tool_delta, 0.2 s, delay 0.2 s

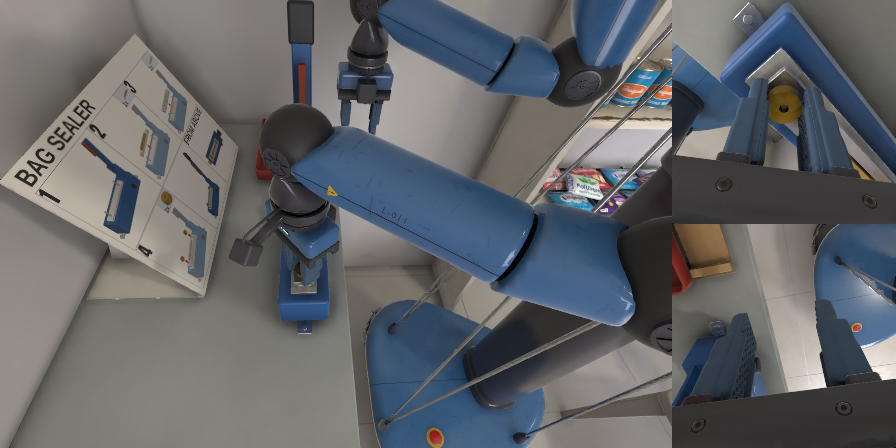R 66 372 582, 0 100 0, 100 0 6, 46. L -27 416 269, 0 100 0, -66 0 75, 25. Base. Camera 518, 4 76 65, 100 -5 0

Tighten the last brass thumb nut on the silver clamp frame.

R500500500500500500500 L500500501500500491515 B500500500
